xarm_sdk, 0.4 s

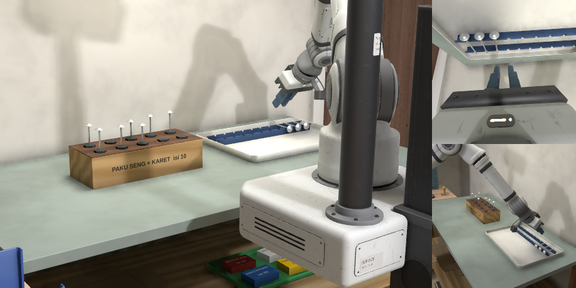R 692 -358 95, 69 2 -73, -3 100 0, 18. Base. Camera -813 948 506, 78 -56 -26, -58 -81 0
arm.set_servo_cartesian([691.6, -358.4, 95.2, -180.0, 43.5, -178.5])
arm.set_gripper_position(139)
base.move(0.0, 0.0, 0.0)

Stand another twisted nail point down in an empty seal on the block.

arm.set_servo_cartesian([692.4, -373.8, 56.5, -179.8, 44.6, -181.1])
base.move(0.2, 0.0, 0.0)
